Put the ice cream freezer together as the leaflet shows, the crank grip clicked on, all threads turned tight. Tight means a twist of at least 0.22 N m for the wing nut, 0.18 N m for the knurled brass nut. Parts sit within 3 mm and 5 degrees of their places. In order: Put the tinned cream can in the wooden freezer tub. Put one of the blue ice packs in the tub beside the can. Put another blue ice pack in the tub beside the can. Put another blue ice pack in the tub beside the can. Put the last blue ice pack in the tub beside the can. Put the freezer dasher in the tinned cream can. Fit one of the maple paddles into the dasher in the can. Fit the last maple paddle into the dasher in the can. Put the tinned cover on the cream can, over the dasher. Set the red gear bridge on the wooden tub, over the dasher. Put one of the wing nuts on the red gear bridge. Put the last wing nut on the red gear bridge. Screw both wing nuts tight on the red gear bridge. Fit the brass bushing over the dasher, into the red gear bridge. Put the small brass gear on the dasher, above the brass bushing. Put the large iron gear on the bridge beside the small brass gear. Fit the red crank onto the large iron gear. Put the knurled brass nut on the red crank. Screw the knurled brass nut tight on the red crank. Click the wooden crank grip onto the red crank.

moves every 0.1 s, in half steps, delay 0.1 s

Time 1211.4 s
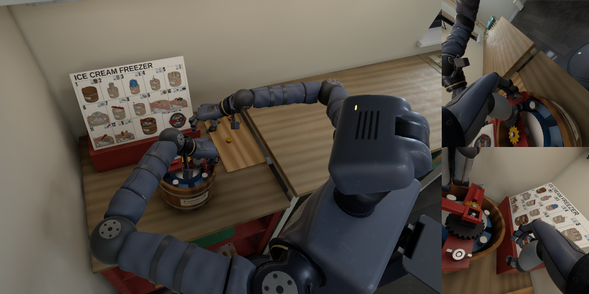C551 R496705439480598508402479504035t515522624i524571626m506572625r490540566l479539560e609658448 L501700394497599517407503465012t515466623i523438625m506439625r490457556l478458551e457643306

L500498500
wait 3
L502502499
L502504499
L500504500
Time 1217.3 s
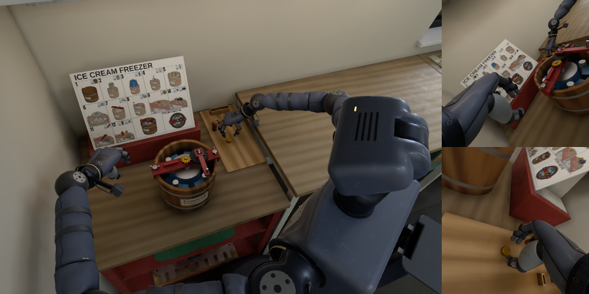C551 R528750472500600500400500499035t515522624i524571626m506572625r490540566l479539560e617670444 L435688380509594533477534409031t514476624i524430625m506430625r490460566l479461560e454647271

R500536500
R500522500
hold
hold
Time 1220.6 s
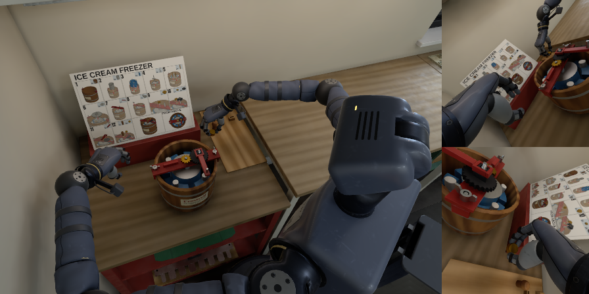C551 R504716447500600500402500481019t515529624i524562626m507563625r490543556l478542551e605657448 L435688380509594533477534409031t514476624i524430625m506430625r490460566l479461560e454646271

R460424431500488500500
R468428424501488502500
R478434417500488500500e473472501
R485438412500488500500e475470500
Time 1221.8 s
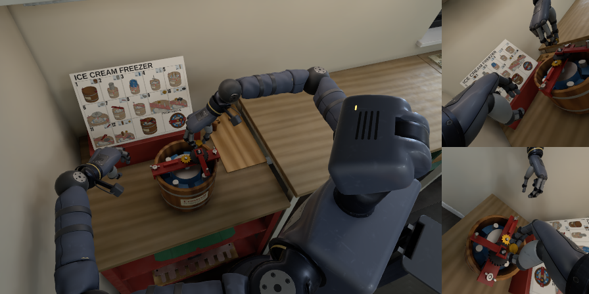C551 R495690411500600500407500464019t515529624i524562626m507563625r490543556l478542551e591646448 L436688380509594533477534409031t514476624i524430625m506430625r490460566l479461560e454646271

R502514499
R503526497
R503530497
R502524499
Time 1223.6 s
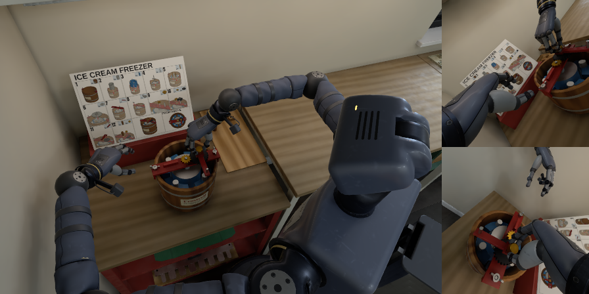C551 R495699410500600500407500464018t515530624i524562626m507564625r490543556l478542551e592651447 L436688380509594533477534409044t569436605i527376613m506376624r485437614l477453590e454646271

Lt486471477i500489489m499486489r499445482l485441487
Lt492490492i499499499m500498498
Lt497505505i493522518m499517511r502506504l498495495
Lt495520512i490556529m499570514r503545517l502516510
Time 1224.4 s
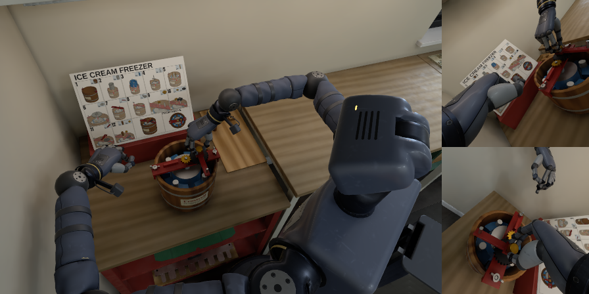C551 R495699410500600500407500464018t515530624i524562626m507564625r490543556l478542551e592651447 L436688380509594533477534409000t543429588i517436628m505450598r488447602l468439599e454646271

Lt490512495i500503499m500501492r501502491
Lt495503497i501503499m500501498r501500494l501500495
Rt501511497i499494498m499495498 L513500502502502499500t497502498i501504499m500500499
Rt500499500i500499500m500499500 L539502504508504497500i500501500l501500499
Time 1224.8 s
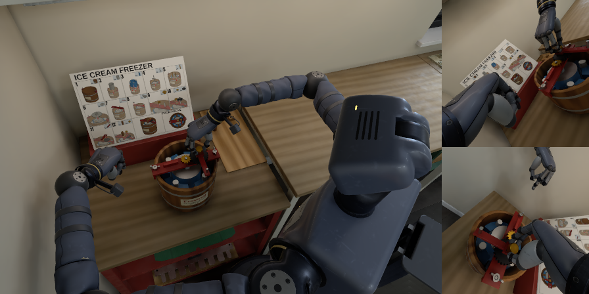C551 R495699410500600500407500464018t515530624i524562626m507564625r490543556l478542551e592651447 L435688380509594533477534409000t523455581i517451625m506456575r490460570l477461561e454646271

Rt500499500i500502500m500502500 L567506505511508496500
R500500500t500498500i500503500m501503500 L589508508515510495500e505516477
R499498503500482500500t500497500i500504500m500504500 L602508510519512494500e506520479
R499498503500450500500t500493500i500509500m500507500r500499502l500499501 L607508510520512491500
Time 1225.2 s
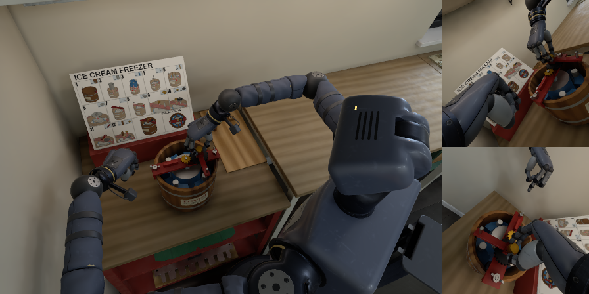C551 R495699410500600500407500463023t515527624i524564626m507566625r490543556l478542551e592651447 L451689382514590541473543414000t521456580i517453624m506456574r490460567l478461560e455650266

R499500503500428500500i500507500m500505500r500497503l501497503 L606508508518512492500
R498500501500420500500t500497500r500498506l501498505 L604510509518512492500
R497500499500418500500r500499504 L605510511520512491500
R499500498500418500500l500500502 L607510510521512493500
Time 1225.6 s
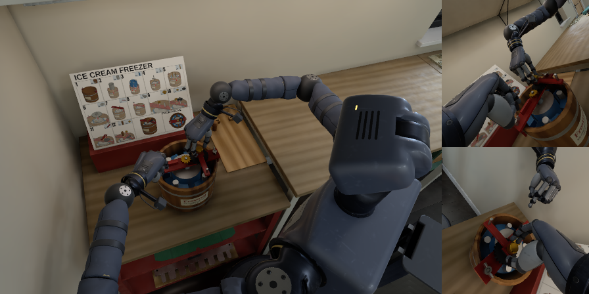C551 R495699411501600500432500426036t515521624i524572626m507572625r490540559l479539554e586654446 L472691384522584550469555422000t521456580i517453624m506456574r490460567l478461560e456656264

R500498500500418500500r500500502l500500502e432498474 L596516510517510494500e509542508
R500498500500418500500 L577526508513508496500
R500500500501436502500t500504500i499493499m500495500r500500504l501500504 L553538506509506495500
R500502500500468500500 L529548505
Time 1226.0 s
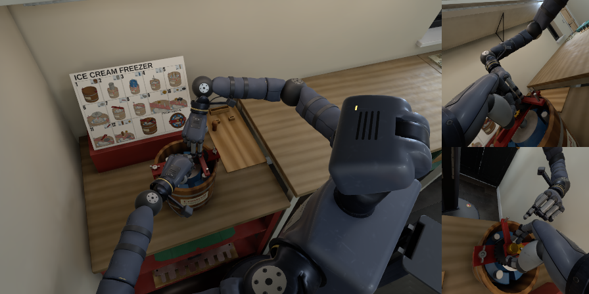C551 R495699410501600500487500401035t515522624i524572626m507572625r490541563l478539557e572654440 L492694386529576559466565432000t521456580i517453624m506456574r490460567l478461560e459666265

R501500502502492499500t500504500i500494500m500495500 L517546507
Rt500503500i500496500m500495500r500500501 L518530509
Rt500503500i500496500m500495500 L516514505
Rt500503500i500499500m500498500 L507506502
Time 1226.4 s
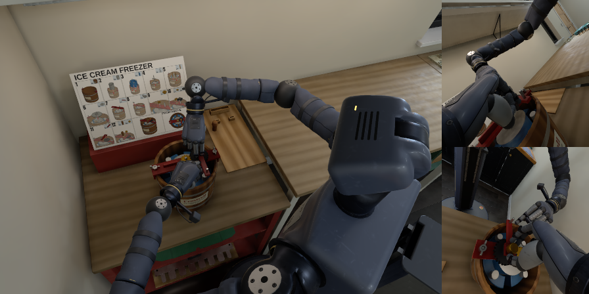C551 R495699410500600500501500400025t515526624i524565625m507566625r490541566l479539560e568654438 L498703388531574560467567434000t521456580i517453624m506456574r490460567l478461560e461674267

Rt500504501m500500499
Rt500503500i499497500m500497499l500500499
R500500500500522500500t501509497i499493498m499493497r500500498l500500498
R500500500500560500500t501515495i498490497m499490497r500500497l500500497e553502526
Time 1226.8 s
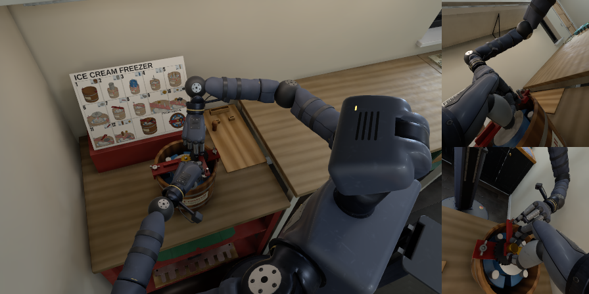C551 R495699410501600500499500400022t515528625i524564626m507565625r490541566l479539560e570654439 L499704388531574560467567434000t521456580i517453624m506456574r490460567l478461560e462674267

R501500502500586500500t501514495i499491497m499492497l501500497
R501500502501594502500t501516495r500500497
R501498502501594502500t502516495i499491497r500500497l501501497e575486528
R500498500501592502500
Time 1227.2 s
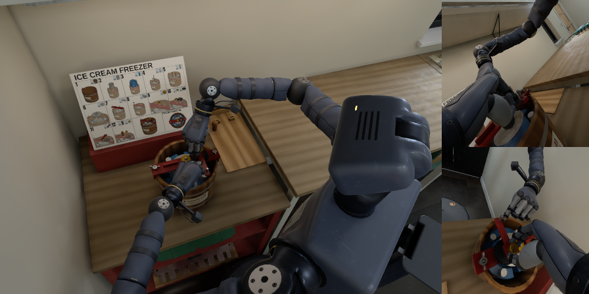C551 R495700410501600500449501414019t515529624i524563625m506562625r490540563l479539557e582655444 L499704388531574560467567434000t521456580i517453624m506456574r490460567l478461560e462674267

R500498500500588500500i498490497m500493497r500500497l500500498
R500498500498586501500l500500498 Li499498500
R500498500501584502500r500501497l500500498
R500498500500586500500
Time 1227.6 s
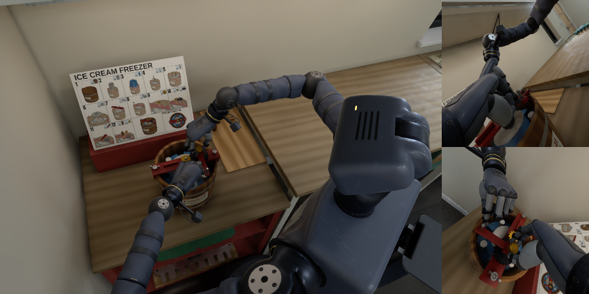C551 R495700410501600500407501463018t514529624i524563625m506562625r490540559l479540554e591650447 L498704388531574560467567434000t521456580i517453624m506456574r490460567l478461560e462674267

R500498500500588500500 Li499497501
R500498500500590500500m500493498r499501498l500501499
R500498500500594500500 Li499496501
R500498500500596500500 Li500498500
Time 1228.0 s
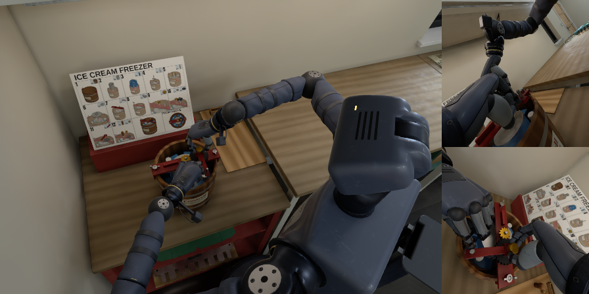C551 R495700410501600500404501526018t514530624i524563625m506562625r490541557l479540552e588650446 L498704388531574560467567434000t521456580i517452625m506456574r490460567l478461560e461674267

R500498500502594499500t503513496i498492497m500494498r500501499 Li500501500
R500498500502566499500t501506499i499497499m500498499r500501500 Li500499501
Rt499500500i500501500m500501500r500500501 L502500499
Rt500499500i500502500m500502500r500499500 Li500499500
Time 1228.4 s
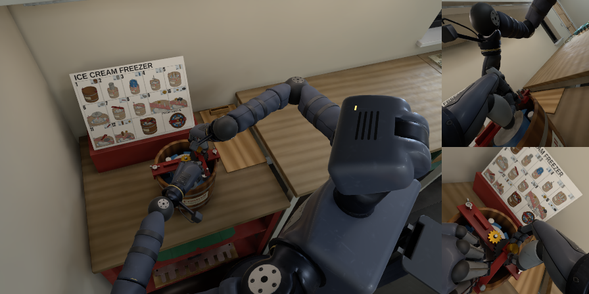C551 R495700410500600500437500578019t514529624i524563625m506562625r490542556l478541551e575653441 L498704388531574560467567434000t521456580i517452625m506456574r490460567l478461560e461674267

Rt501498500i500504500m500503500 Li500499500
Rt501497500i500504500m500504500
Rt501494500i500506500m500507500r500500503l500500502 Li500498501
Rt500495500r500499504l500499503
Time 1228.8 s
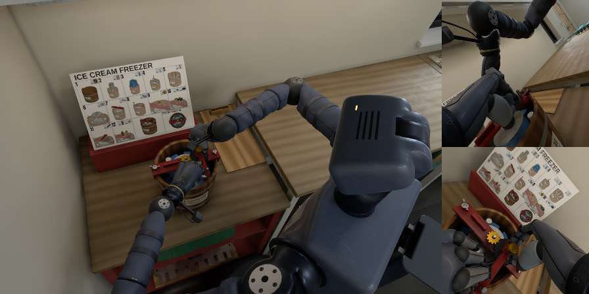C551 R495699411500600500439500579027t515525624i524568625m506567625r490541556l478541551e574653441 L499704388531574560467567434000t521456580i518454624m506456574r490460567l478461560e461674267

Rt500498500l501498504
Rr500499506l501499505
hold
Rr500500504
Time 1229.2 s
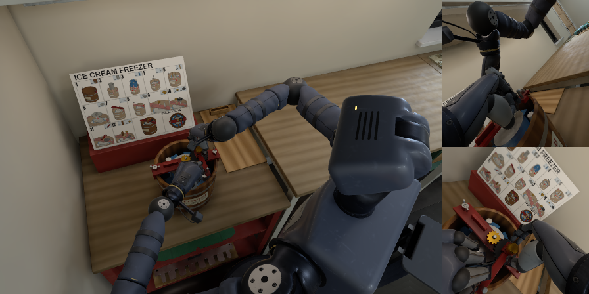C551 R495699411500600500439500579034t515522624i524571625m506571625r490540561l479539556e574653441 L499704388531574560467567434000t521456580i518452625m506456574r490460567l478461560e462674267

Rr500500502l500500502
hold
R500500500500502500500r500500501
hold
hold
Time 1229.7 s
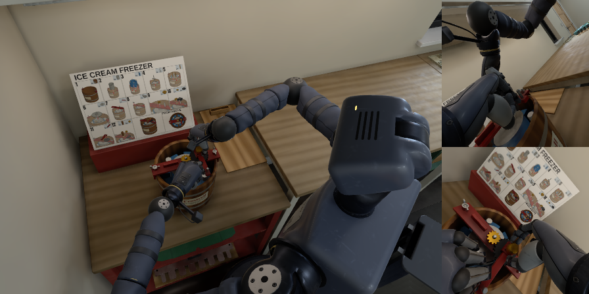C551 R495699411500600500439500579034t515522624i524571625m506571625r490540566l479539559e574653441 L499704388531574560467567434000t521456580i518452625m506456574r490460567l478461560e462674267

hold
hold
R500500500500454500500
R500500500500408500500e577484533
R503498503498390501500
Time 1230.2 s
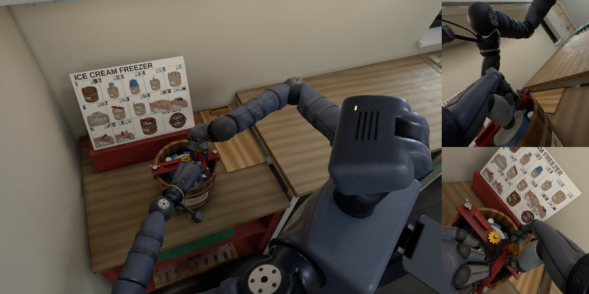C551 R495700410501600500430500571034t515522624i524571625m506571625r490540566l479539559e576653442 L498704388531574560467567434000t521456580i518452625m506456574r490460567l478461560e462674267

R504498501498392501500e571480523
R500498500498402501500
R498498501501412502500
R498500501499418503500
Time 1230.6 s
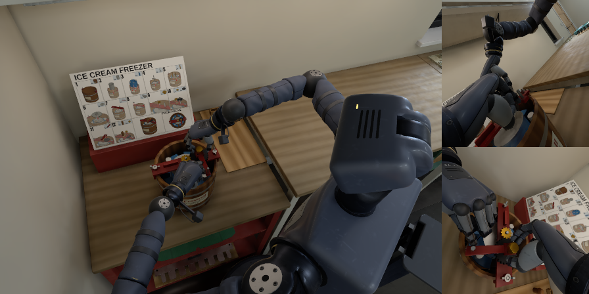C551 R495699410502600500400502502034t515522624i524571625m506571625r490540566l479539559e590649447 L499703388531574560466567434000t521456580i518452625m506456574r490460567l478461560e462674267

R499498503499420503500
R501500502500420500500
R500500500500416500500e464534487
R500500500500406500500e444542479
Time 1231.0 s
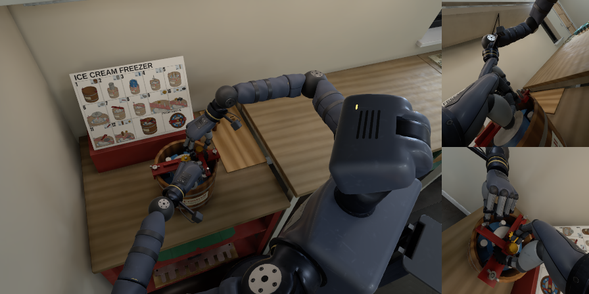C551 R495699411501600500421501439034t515522624i524571625m506571625r490540566l479539559e587653446 L499704388531574560467567434000t521456580i518452625m506456574r490460567l478461560e462674267

R500502500500396500500
R500500500500390500500
R499500498500402500500
R499498498500442500500
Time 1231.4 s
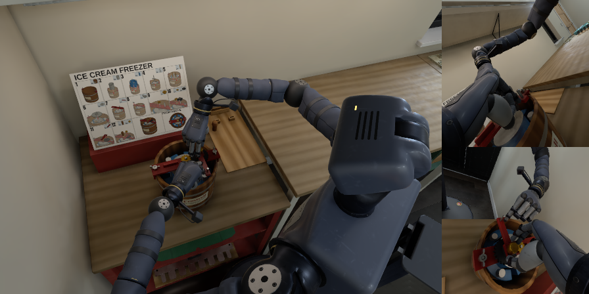C551 R495699411500600500476500403034t515522624i524571625m506571625r490540566l479539559e575656441 L499704388531574559467567434000t521456580i518452625m506456574r490460567l478461560e461674267

hold
hold
Rt500504500i500496500m501495500
hold
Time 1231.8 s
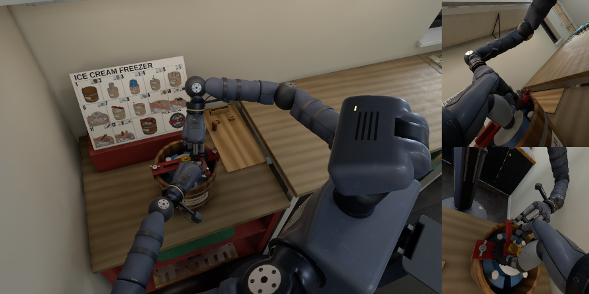C551 R495699410500600500501500400034t515522624i524571625m506571625r490540566l479539559e568656438 L499704388531574560467567434000t521456580i518452625m506456574r490460567l478461560e461674267

Rt500504500i500496500m500495500
Rt500504500i500496500m500495500
Ri500496500m500495500
Rt500504500i500496500m500495500
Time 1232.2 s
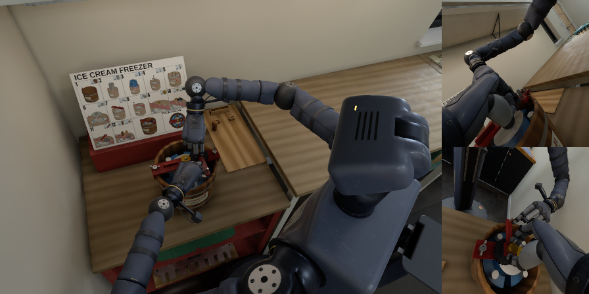C551 R495699410500600500501500400024t515527624i524567625m506565625r490540566l479539559e568656438 L499704388531574560467567434000t521456580i518452625m506456574r490460567l478461560e461674267

Rt500499500m500500499
Rt501505498i499498499m500497498
Rt501513496i498495498m499493497r500500497l500500498
Rt502516496i498494498m499492497l501500497
R500500500t501512497i499495499m500493498r500500497
Rm500494498r500500497l501501497
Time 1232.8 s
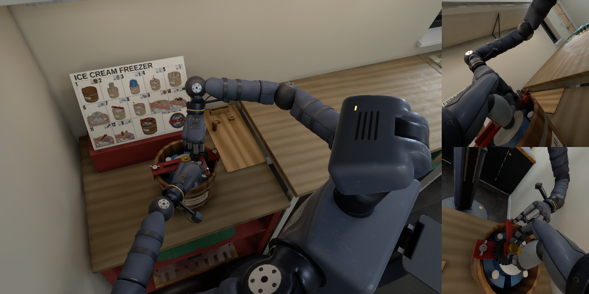C551 R495699410500600500501500400020t515529624i523564625m506563625r490540564l479539558e568656438 L499704388531574560467567434000t521456580i518452625m506456574r490460567l478461560e462674267

Ri499494499r500500497
Rr500500497l500500498
R500500500500512500500i499494498r500500497l500500498
R500500500500546500500e543500521
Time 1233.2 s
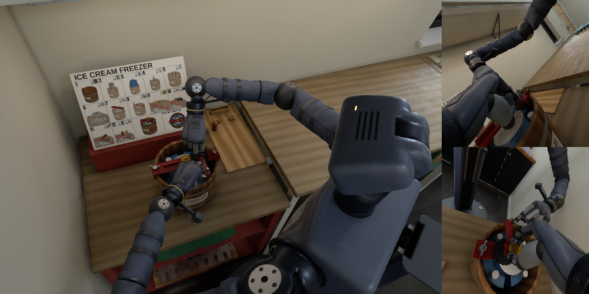C551 R495699410500600500501500400020t515529624i523564625m506563625r490540560l479540555e568656438 L499704388531574560467567434000t521456580i518452625m506456574r490460567l478461560e461674267

R500500500500580500500r500501497l500501498
R503500501500594500500
R503500501501596502500
R500500500500594500500t501513497r499501499l500501499e567484524
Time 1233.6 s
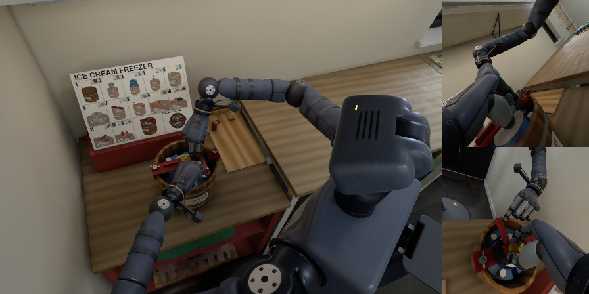C551 R495700411501600500445500416020t514529624i524564625m506563625r490541557l478541552e584656445 L499704388531574560467567434000t521456580i518452625m506456574r490460567l478461560e462674267

R500500500500592500500t502515496i499492498m500492497
R500500500500588500500t502513497i499494499m500493498r500501499l500501499
R500498500500584500500r500502499e518498504
R500500500500586500500t502514496i499493498m500493497
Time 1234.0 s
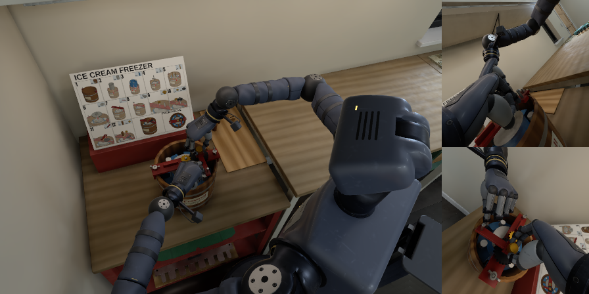C551 R495700411501600500408501461019t514529624i524564625m506563625r490542556l478542551e591653447 L499704388531574560467567434000t521456580i518452625m506456574r490460567l478461560e462674267

R499500498500590500500t502516495i499491497m500491496
R499500498500594500500
R500500500500596500500
R500500500500596500500
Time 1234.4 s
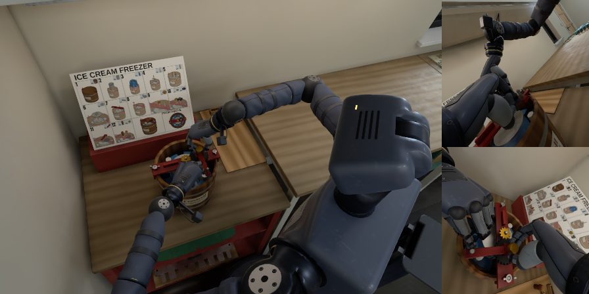C551 R495700410500600500406501533019t514529624i524563625m506563625r490543556l478542551e586656445 L499704388531574560467567434000t521456580i518452625m506456574r490460567l478461560e462674267

R498500501500596500500t503515496i498493498m500493497e423506471
R498498501502570499500t501507498i499497499m500497499 Li499501500
R500498500501532497500t501500500i500501500m500501500
R500498500t500499500i501502500m500502500
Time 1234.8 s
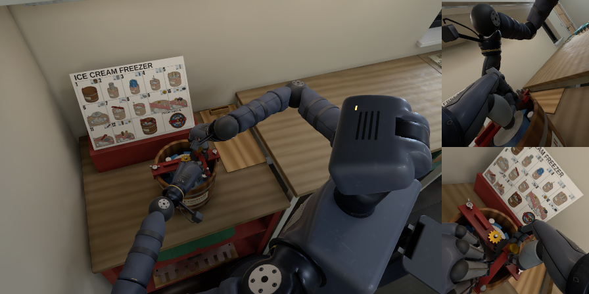C551 R495700410499600500437500577019t514529624i524563625m507563625r490543556l478542551e575657441 L499704388531574560467567434000t521456580i517452625m506456574r490460567l478461560e462674267

Rt501498500i500503500m500503500
Rt501497500i500504500m500504500 Li500502499
Rt501494500i500506500m500507500r500499502l500499501
Rt501496500i500505500r500498506l501498505 Li500501500
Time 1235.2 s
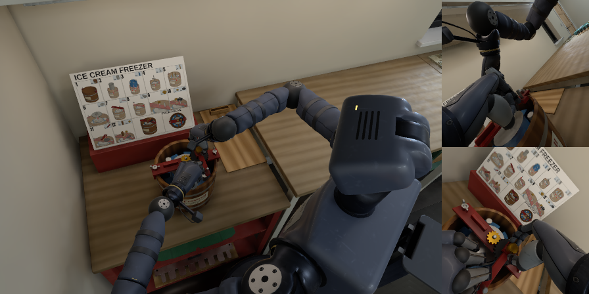C551 R495699410500600500439500580026t514526624i524567625m507566625r490543556l478542551e574657440 L499704388531574560467567434000t521456580i517452624m506456574r490460567l478461560e462674267

Rr500499504l500499504 Li499499501
Rr500497504l501499506
Rr500498504 Li500501500
Rl501499503
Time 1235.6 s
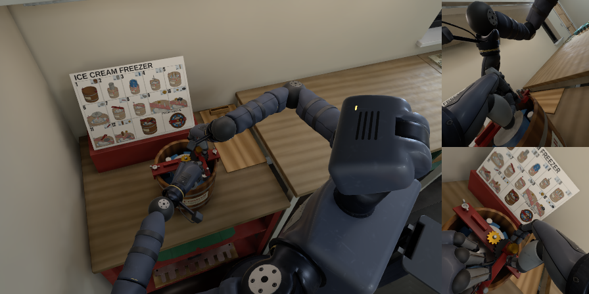C551 R495699410500600500439501580035t515522624i524571625m507572625r490541561l478540556e574657440 L499704388531574560467567434000t521456580i517452625m506456574r490460567l478461560e462674267

R500500500500498500500i499500500
R500500500500466500500r500500502l500500501
R500500500500422500500l500500501
R503500501500398500500r500501501
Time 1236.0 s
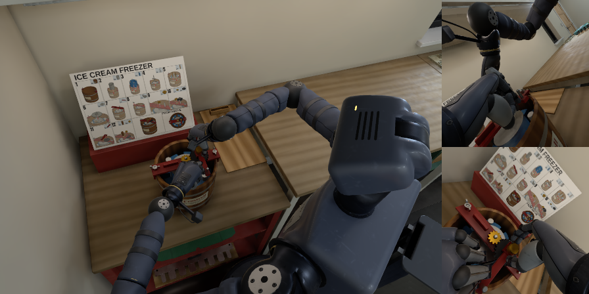C551 R495700410501600500426501568035t515522624i524572625m507572625r490539565l479539559e580656443 L498704388531574560467567434000t521456580i517452625m506456574r490460567l478461560e462674267

R503500503500392500500r500501501e572476526
R501498502499398503500
R498496501499408503500e535480511 Li500501500
R498498501499414503500
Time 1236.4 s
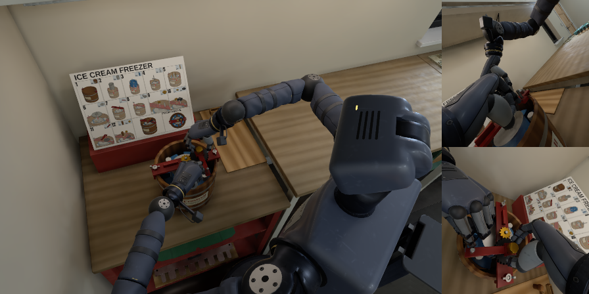C551 R495700411501600500400501507035t515522624i523572625m507572625r490540566l479539560e590653447 L499704388531574560467567434000t521456580i517452625m506456574r490460567l478461560e462674267

R498500501498416501500
R501500502498418501500
R500500500500414500500
R500500500500406500500
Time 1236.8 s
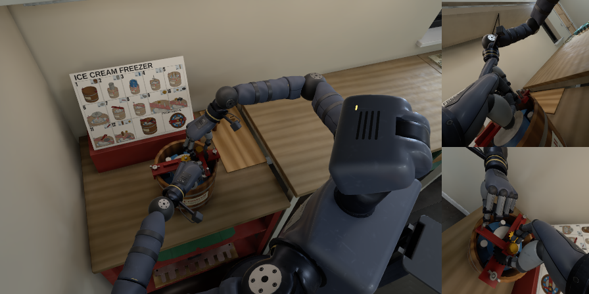C551 R495699411501600500415501447035t515522624i523572625m507572625r490540566l479539560e590653447 L499704388531574560467567434000t521456580i517453624m506456574r490460567l478461560e462674267

R499500498500396500500 Li500499500
R499500498500390500500
R499500498500398500500 Li500498501
R499498498500438500500
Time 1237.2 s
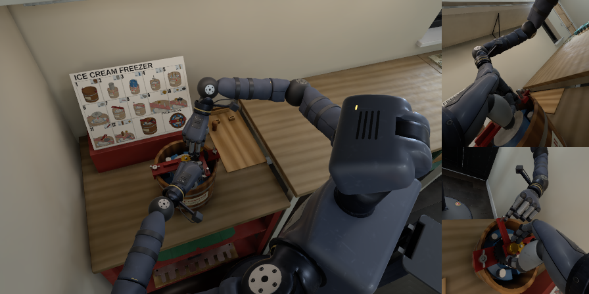C551 R495700411501600500474500404035t515522624i523572625m507572625r490540566l479539560e575656441 L499704388531574560467567434000t521456580i518454624m506456574r490460567l478461560e462674267

R500498500500478500500
hold
Rt500505500i500497500m500495500 Li499499500
hold
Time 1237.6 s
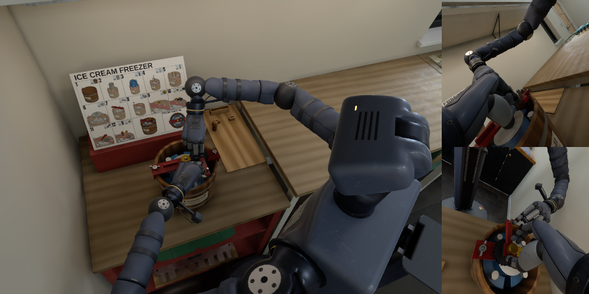C551 R495699410500600499501499400035t515522624i523572625m507572625r490540566l479539560e568656438 L499704388531574560467567434000t521456580i518452625m506456574r490460567l478461560e462674267

Ri500497500m500495500
R500502500t500504500i500497501m500495500 Li499497501
Ri500497500m500495500
Rt500504500i500496500m500495500
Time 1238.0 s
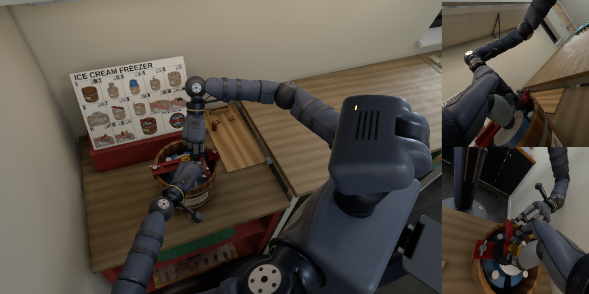C551 R495699410500600500501500400025t515527624i523568625m507566625r490540566l479539560e568656438 L499704388531574560467567434000t521456580i517453624m506456574r490460567l478461560e462674267

R500500500t500499500i500495500m500500499 Li500499500
Rm500500499 Li500501500
Rt501505499i500499500m500496499
Rt501512497i499497498m499493498r500500498l500500498 Li500502500
Ri499496498r500500497l501500497
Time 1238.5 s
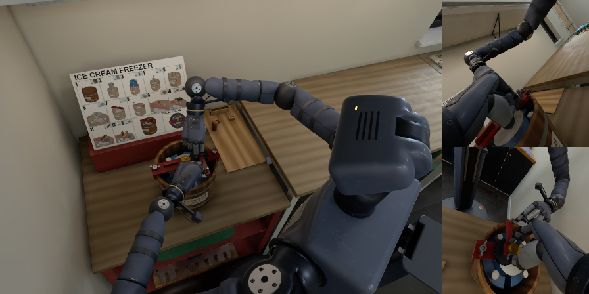C551 R495699410500600500501500400023t515527624i524564626m507565625r490540566l479539560e568656438 L499704388531574560467567434000t521456580i517451625m506456574r490460567l478461560e462674267

Rt501512497i499495498m500493497
Rt501512497i499494499r500500497l501501497
Rr500500497
R500498500500510500500l500500498 L500500500
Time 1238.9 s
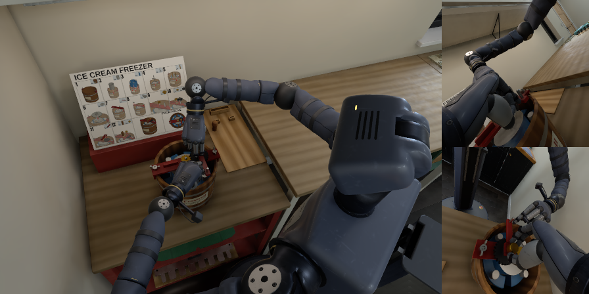C551 R495700410500600500501500400020t515529624i523564625m506563625r490540563l479540556e568656438 L499704388531574560467567434000t521456580i517453624m506456574r490460567l478461560e462674267

R500498500500544500500r500500497l500500498 Li500498501
R500500500500578500500e570502533
R503498501500592500500r500501497l500501498
R502498499501594502500t502513497m499493498l500501498
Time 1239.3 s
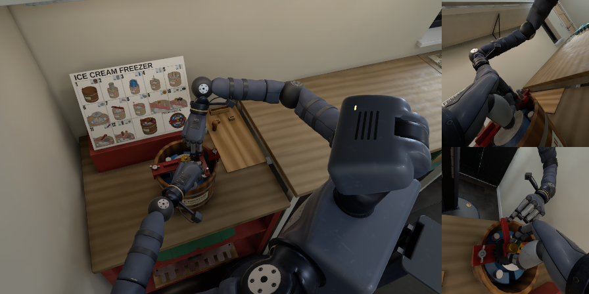C551 R495700411501600500471500404019t514529624i523564625m507563625r490540559l479540554e576656441 L498704388531574560467567434000t521456580i517452625m506456574r490460567l478461560e462674267

R502498499501594502500t504514496i499493498m499492497
R502498499500592500500t504517495i499492497m499491497r499501499l500501498
R501498497498588501500t504515496
R501498497500586500500t504517495m500491496r500501499 Li500501500
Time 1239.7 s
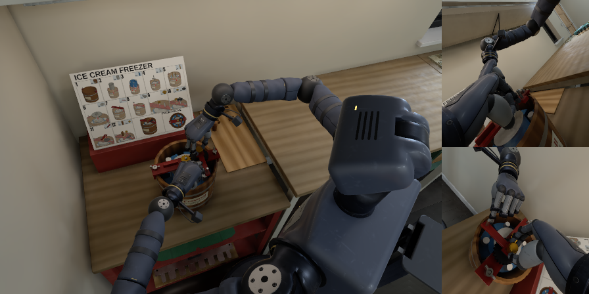C551 R495700411501600500412501452018t513530624i523564625m506562625r490541557l478542551e591653447 L499704388531574560467567434000t521456580i517451625m506456574r490460567l478461560e461674267

R502498499500586500500r500501499
R500500500500586500500i499494498m499488495
R500498500502590499500t507517495m498486494r500501499 Li499500500
R500498500502596499500
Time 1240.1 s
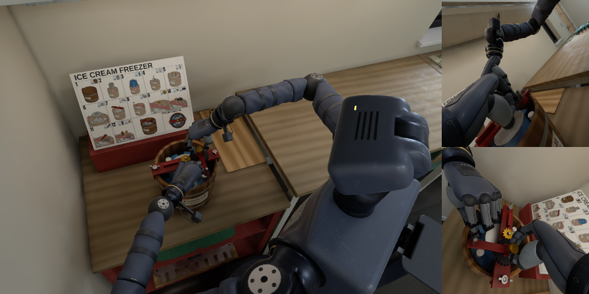C551 R495700410500600499400500504021t511529624i523563625m508567626r490542556l478542551e591653447 L498704388531574560467567434000t521456580i517453624m506456574r490460567l478461560e461674267

R501500502500598500500
R499498498500598500500
R497498499499576498500t502509498i499496499m500496499
R497498499501538497500t498500500i500499500m500502501
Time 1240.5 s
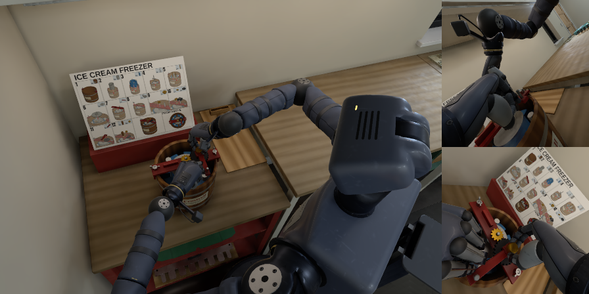C551 R495700411499600500427500568018t515530624i524564625m506561624r490543556l478542551e579656443 L499703388531574559467567434000t521456580i517452625m506456574r490460567l478461560e461674267

Rt499499500i500501500m500504501
Rt500498500i500503500m500505500
Rt500497500i500504500m500505500
Rt501494500i500506500m500507500r500499502l500499501 Li500501499
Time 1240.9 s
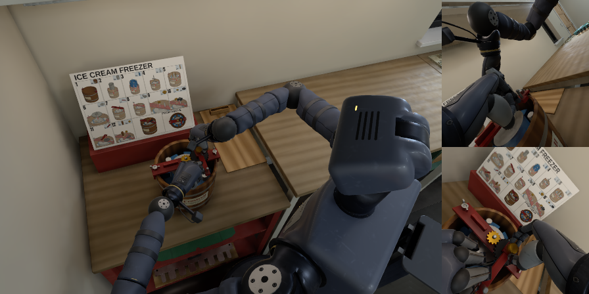C551 R495700411500600500439500579023t512527625i524565625m506565625r490543556l478542551e574657441 L499704388531574560467567434000t521456580i517451625m506456574r490460567l478461560e461674267

Rt502495500r500498506l501498505
Rt502497500r500499505l500499504 Li500502499
Rm501501500r500499503l501498504
Rr500500502l500499504
